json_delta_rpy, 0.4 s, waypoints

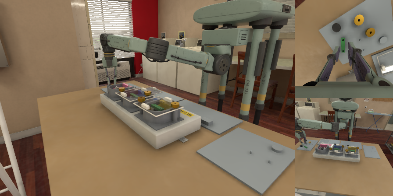R 635 -445 59, 1 0 -100, -85 52 -1, 24. Base. Camera 1073 500 309, -56 -75 -34, -79 61 -3

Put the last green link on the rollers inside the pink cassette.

{"arm": {"position": {"x": 4.5, "y": 1.4, "z": -40.8}, "rotation": {"roll": -0.3, "pitch": 0.6, "yaw": 0.5}}}
